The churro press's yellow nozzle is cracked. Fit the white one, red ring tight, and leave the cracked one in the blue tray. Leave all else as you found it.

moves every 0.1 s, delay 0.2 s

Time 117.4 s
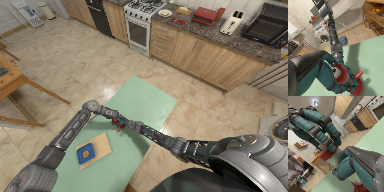C564 R432707290407520468467500595000t516541621i522559621m504549622r488556618e546648243 L442688292500600500400500505069t515495625i524411625m506411625r490460565e400609219

L499500500501455500500
L500501499501462499500
L501501499501465499500e495503479
L500501499501466500500
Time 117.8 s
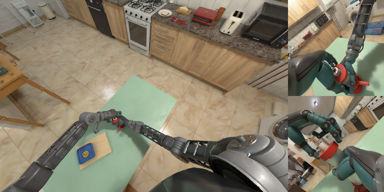C564 R432706290407520468467500595000t516541621i522559621m504549622r488556618e547648243 L442688292499600499420499440069t515495625i524411625m506411625r490460565e391608204

L500501499500466500500
L501501499500464500500
L501501499500460500500
L501501499501457500500
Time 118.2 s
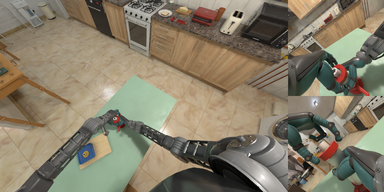C564 R432707290407520468467500595000t516541621i522559621m504549622r488556618e546648243 L442688292500600499458499409069t515495625i524411625m506411625r490460566e390611196

L500501500501453500500
L500501500500450501500
L501501500500448501500
L501500499500447501500
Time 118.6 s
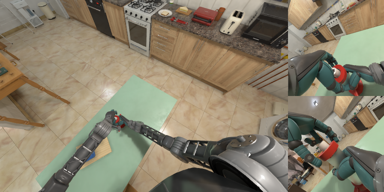C564 R432707290407520468467500595000t516541621i522559621m504549622r488556618e546648243 L442688292501600500521500402069t515495625i524411625m506411625r490460566e398624191

L501501498499447501500e544524524
L502501499499448501500
L502501500499448501500
L503501499499450500500e546509531
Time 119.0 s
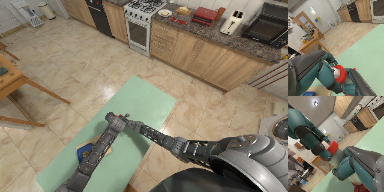C564 R432707290407520468467500595000t516541621i522559621m504549622r488556618e546648243 L442688293501600501583500444069t515495625i524411625m506411625r490460566e415636196

L503501498498465500500
L501500499498485501500
hold
hold
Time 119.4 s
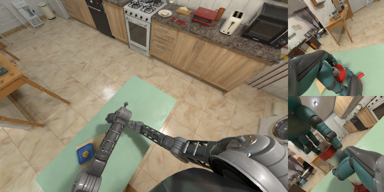C564 R432707290407520468468500595000t516541621i522559621m504549622r488556618e546648243 L442688293501600500600499500069t515495625i524411625m506411625r490460566e433641208

Lt500499500i500503500m500504500
Lt500497500i500505500m500505500
Lm500505500
Lt499497500i500505500m500505500
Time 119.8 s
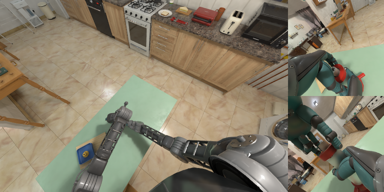C564 R432707290407520468468500595000t516541621i522559621m504549622r488556618e546648243 L442688293500600500600500500067t516495625i524413625m506413625r490460566e433640208

Lt499497500i500505500m500505500
Li500505500m501500500
Lt500497500i499499500m500499500
L501500499
Lt500497500
Lt500497500
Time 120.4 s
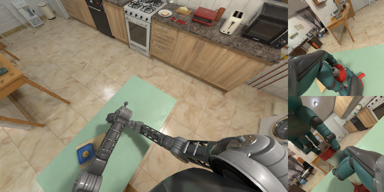C564 R432707290407520468468500595000t516541621i522559621m504549622r488556618e546648243 L442688293500600500600500500057t515490625i524417626m506417626r490460566e433640208

Lt500496500
hold
Lt500497499i500502500m500503499
Lt501482497i499510499m500511498r500500498
Lt502467492i499518498m500518496r500500497
Lt503462489i498521497m500520495
Lt503461488i498522496m500521494r500500497
Lt503461488i498522496m500521494r500500497
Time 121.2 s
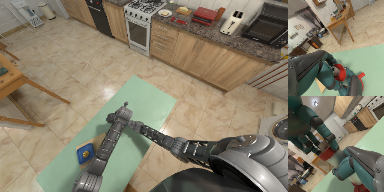C564 R432707290407520468468500595000t516541621i522559621m504549622r488556618e546648243 L443688293500600500600500500052t515485624i524418625m506418625r490460563e433640208

hold
Lr500499497
hold
L500500500500501500500
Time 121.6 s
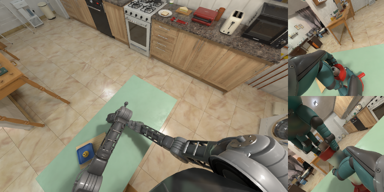C564 R432707290407520468468500595000t516541621i522559621m504549622r488556618e546648243 L443688293500600500600500500051t515484624i525418625m506419625r490460560e433640208

L499500500500517500500r500499498
L499500500501538500500
L498499499501551500500e453490470
L498499499500554500500r500499499
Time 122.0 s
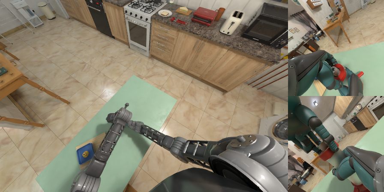C564 R432707290407520468468500595000t516541621i522559621m504549622r488556618e546648243 L443688293500600500599500483051t515485624i524418625m506419625r490458557e431640207

L498499500500554500500e451478473
L498499500500554499500
L498499500500554499500e456468482
L498499500500553499500
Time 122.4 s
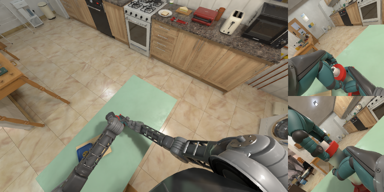C564 R432707290407520468468500595000t516541621i522559621m504549622r488556618e546648243 L443688292499600499559500419051t515485625i525418625m506419625r490457556e412634195

L498498501500550499500
L498498501500547499500
L498498502500544499500e476464515
L498497502500539499500
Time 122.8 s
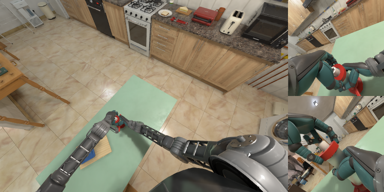C564 R432707290407520468468500595000t516541621i522559621m504549622r488556618e546648243 L442689291499600499488499401051t515485625i525418625m506419625r490457556e396622191

L498497502500535499500
L498497502500534499500e495480522
L498497503500535499500
L498497503500535500500
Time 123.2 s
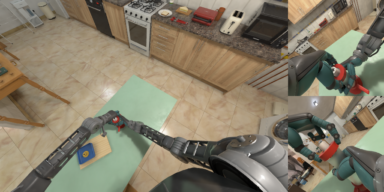C564 R432706290407520468468500595000t516541621i522559621m504549622r488556618e546648243 L442689291500600500437500422051t515485625i525418625m506419625r490457556e389609197

L500497502500537500500
L500497502499544500500
L500497503499547500500
L501496503500541500500e519497536
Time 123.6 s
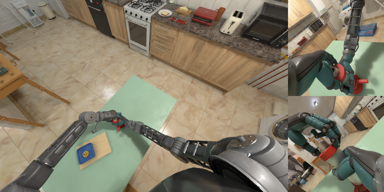C564 R439703290407520468468500595000t516541621i522558621m504549622r488556618e553645243 L449686292500600500407500464051t516485625i525418625m506419625r490457556e398605206

L501497501500533500500e516494530
L500497501500530501500
L500497501500529501500
L501497501500529501500t498460487m501519495
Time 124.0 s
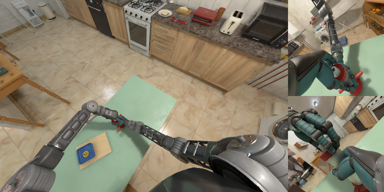C564 R439703290407520469468500595000t516541621i522558621m504549622r488556618e554645243 L449686292501600500402501520051t518485625i524418625m505419625r490457556e406605219

L500498500499529501500
L500498500499530501500t494460487
Rt500521492i499492498r500498499 L500498501500526501500
L499498501500516501500t493460487
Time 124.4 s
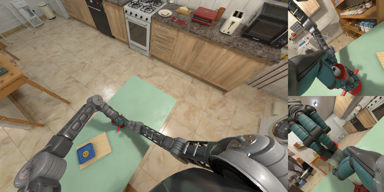C564 R439703290407520469469500595000t517542621i522558621m505548622r488554618e553645242 L449686292501600500418501557051t522485625i523418625m506420625r490457556e414604229

Rt499518492m500496498
hold
Lt492460487
Rt500512495i499495498m500497498 Lt496474494i500515499m501512498
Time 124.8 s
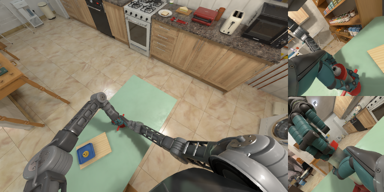C564 R431706290407520469469500595000t516543621i521557621m504548622r488554617e546648242 L442689292501600500430501572051t519485625i523418625m506420625r490457556e412606234

Rt500503499i500499500m500499500 L498499500500503501500t499494500i500504500m500503500
Rt500498500i500502500m500502500r500502500 Lt501502500i500499500m500499500
Rt500497500i501504501m500504501r500504500 L498499499501501501500t501504500i500497500m500497500
Rt499494500i500507501m500510501r500506501 L498499499500499501500t500508499i500494500m501494500r500500501
Rt499477502i500525503m499531502r500519503 Lt498516499i500486500m501486500r500502505
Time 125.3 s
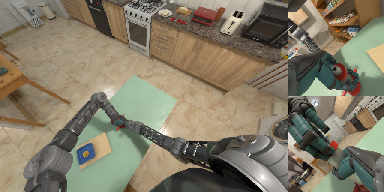C564 R431706290407521469468500595000t517540622i521559622m504548622r488554617e546648242 L442688293501600500432501573054t519486625i523416625m505419625r490457556e412606234

Rt499459501i500544501m500540502r500527504 L500495500500499500500t497511499m501486499r500501505
Rt499465501i499538500m500530502r499531503 L500482499t497505500i501497500m501488499r500501505e488489497
Rt499481500i499515499m501517500 L497468498i501506500m500501500r500501505
Rt500495500i500496501r500511500 L490459493m500506501r500501504
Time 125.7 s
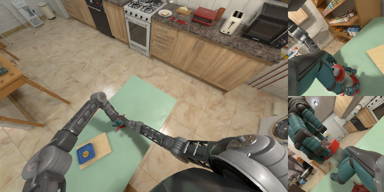C564 R440704291407520468468500595048t516518624i522585626m503577625r488573621e554645243 L449684293500600500431501572080t517499624i523403626m506405625r490459560e418603234

Rt500500501i500490502 L482460484t499499500r500501503
Ri500493501r500502500 L470472474m500503500
L464485470r500500501e470488469
L468492473
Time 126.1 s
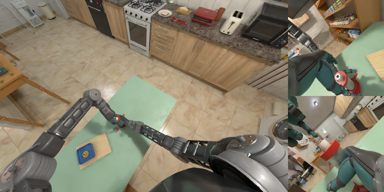C564 R432707290407520468468500595082t515499624i521598625m504594625r488594622e546648243 L438672289500600500431500572076t516499624i524408626m506407626r490460565e401599228

L478495481
L490498490
hold
hold
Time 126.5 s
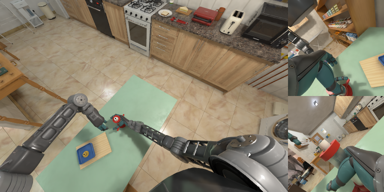C564 R432707290407520468467500595079t515499625i521594626m504594625r488595622e546648243 L425667279500600500431500572075t515498624i524408626m506408625r490460566e391595217

R502500501
R510498503e514502503
R518496506e524504505
R523496508
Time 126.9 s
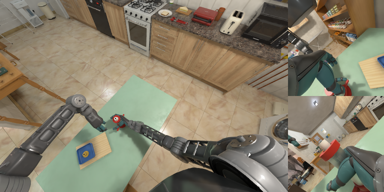C564 R432706291407520468467500595079t515499625i521594626m504594625r488595622e547648243 L424667278501600500431501572075t515498624i524408626m506408625r490460566e390595216

R524495508
R525494508
R529494510
R536493513
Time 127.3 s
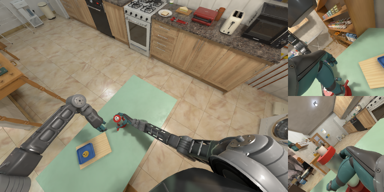C564 R441705293407520468468500595079t515499625i521594626m504594625r487595622e557650244 L424667278501600500431501572075t515498624i524408626m506408625r490460566e390595216

R538492514
R533493512
R522495508
R510498504 L499500500
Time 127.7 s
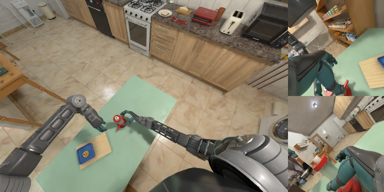C564 R455702298407521468468500595079t515499625i521594626m504594625r487595622e571650245 L424667278501600500431501572075t515498624i524408626m506408625r490460566e390595216

hold
R500500499
hold
R500500500
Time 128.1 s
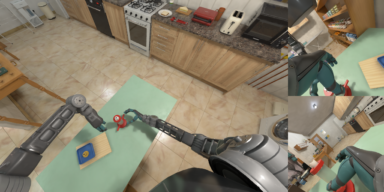C564 R461700300407520468468500595079t515499625i521594626m504594625r487595622e576649246 L424667278501600500431501572075t515498624i524408626m506408625r490460566e390595216

hold
hold
hold
hold
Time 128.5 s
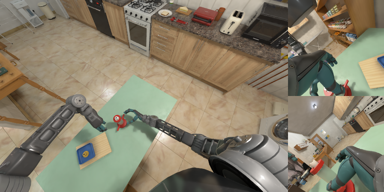C564 R461700300407520468468500595079t515499625i521594626m504594625r487595622e576649246 L424667278501600500431501572075t515498624i524408626m506408625r490460566e390595216

hold
hold
hold
hold
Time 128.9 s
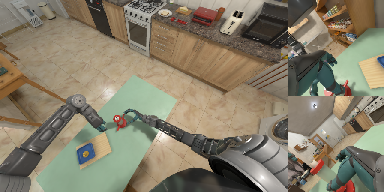C564 R461700300407520468468500595079t515499625i521594626m504594625r487595622e576649246 L424667278501600500431501572075t515498624i524408626m506408625r490460566e390595216

done
